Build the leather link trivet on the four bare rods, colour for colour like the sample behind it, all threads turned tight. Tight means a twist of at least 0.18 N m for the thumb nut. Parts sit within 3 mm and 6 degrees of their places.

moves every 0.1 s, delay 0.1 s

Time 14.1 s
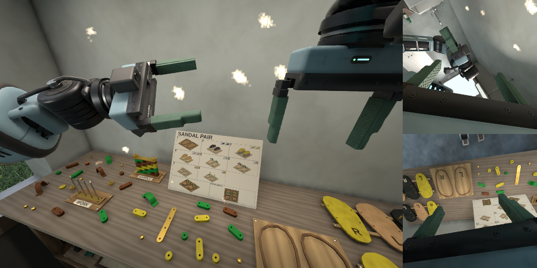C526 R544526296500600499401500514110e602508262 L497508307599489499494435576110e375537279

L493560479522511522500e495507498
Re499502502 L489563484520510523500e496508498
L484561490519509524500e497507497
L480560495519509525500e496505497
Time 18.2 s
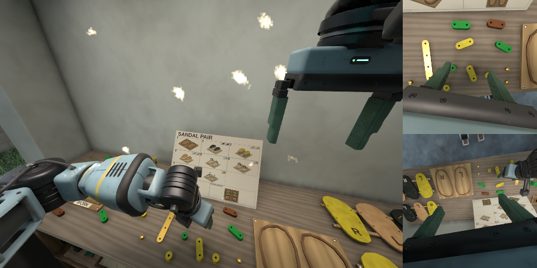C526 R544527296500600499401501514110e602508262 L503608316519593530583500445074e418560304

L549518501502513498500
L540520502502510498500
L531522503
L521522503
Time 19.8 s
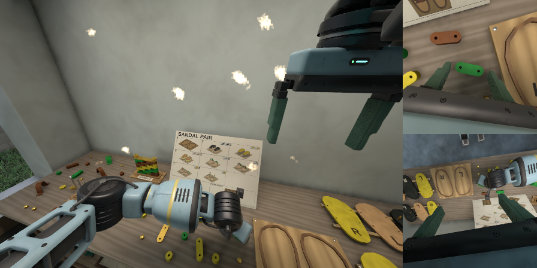C526 R544527296500600500401500514110e602508262 L531633322527592528572500431074e439574304

L502506502
hold
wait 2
L500500500500500500460
L500500500500500500460
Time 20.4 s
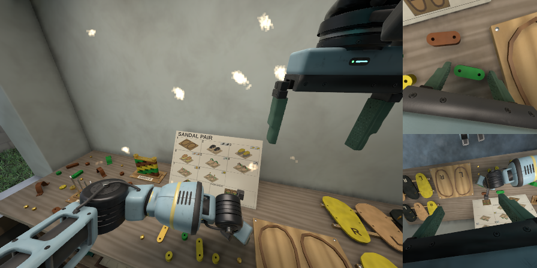C526 R544527296500600500401500514110e602508262 L532634323527592528572500431074e440575304

L500500500500500500460
hold
L500500500500500500460
L500500500500500500460
L500500500500500500490
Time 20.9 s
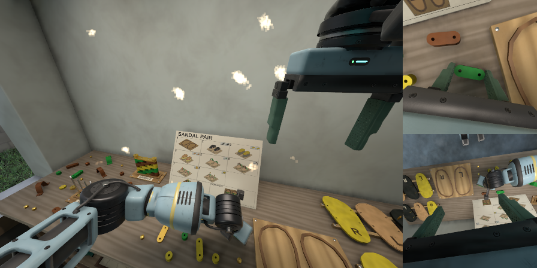C526 R544527296500600500401500514110e602508262 L532634323527592528572500431058e440575304

L500500500500500500490
L500494500500500500490
L500484500
L495472501500499500500e494482505
L485464503500498500500
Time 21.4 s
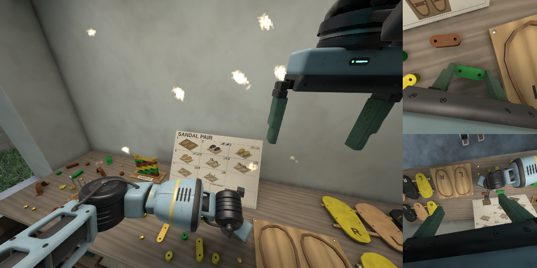C526 R544527296500600499401500514110e602508262 L531628323527592529573500431058e439571305

L469464506499497500500
L452473510499497500500
L442480512499496500500
L439483512498495500500
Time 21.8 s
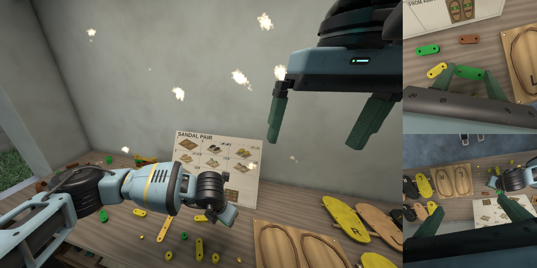C526 R544527296500600500401500514110e602508262 L512615326526592529576499435058e421564305

L440483512498494500500e446486488
L440483512499494501500
L439483512499494501500
L439483512498494500500
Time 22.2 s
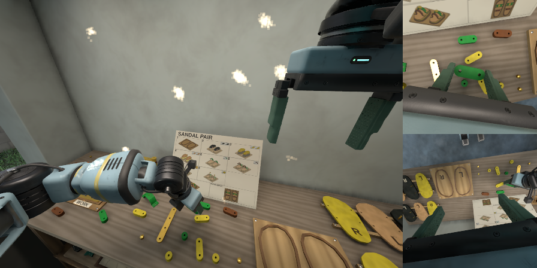C526 R544526296500600500401500514110e602508262 L485607331523593530581499442058e397558297

L439484513498494500500
L440485513499493500500e458490471
L440486512499493500500e463490470
L439487512499493500500e465492468
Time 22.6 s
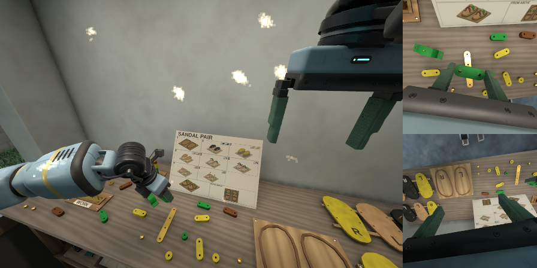C526 R544526296500600500401500514110e602508262 L462601335521593530586497449058e383556288

L438490513499493500500e469495468
L438492513499493500500e473496469
L438492513499494500500
L437494513498494500500
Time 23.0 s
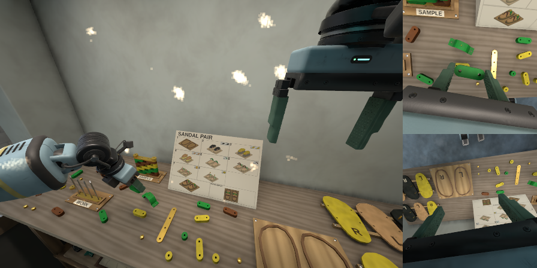C526 R544526296500600499401500514110e602508262 L432596341518593531591496459058e367552270

L437496513498493500500
L437498513499493500500
L438498513499494500500
L436497513500495500500
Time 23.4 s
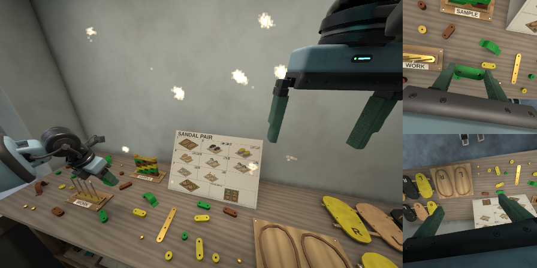C526 R544526296500600500401500514110e602508262 L404595346516594530595494468058e361552261

L438497513500495500500
L438498513499495500500e498496496
L441499512499495500500
L446501511500496500500
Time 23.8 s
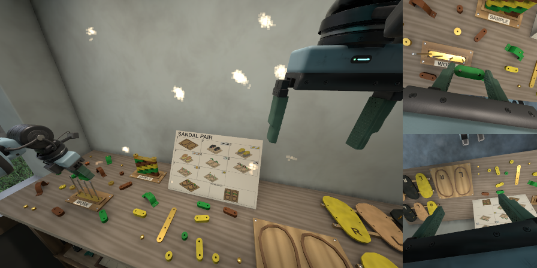C526 R544527296500600500401500514110e602508262 L377594351514594530597493475058e360552259

L453506510500497501500
L462507509
L472507507
L480507504
